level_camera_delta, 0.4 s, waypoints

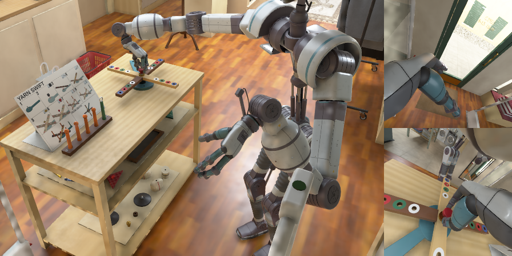R -287 1075 1981, 4 100 -2, 78 -4 -63, 15, tips 21 33 153, 23 82 154, 9 54 86. L 41 800 912, -82 57 12, 8 -10 99, 119, tips 21 14 152, 30 -130 154, 6 -130 154. Base. Camera 1182, 1 61 80, 100 -1 0

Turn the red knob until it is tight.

R500500500500576501486t502523493i504475492m500500495 L501500501500501500500t500500500i500500500m500500500 B500500500
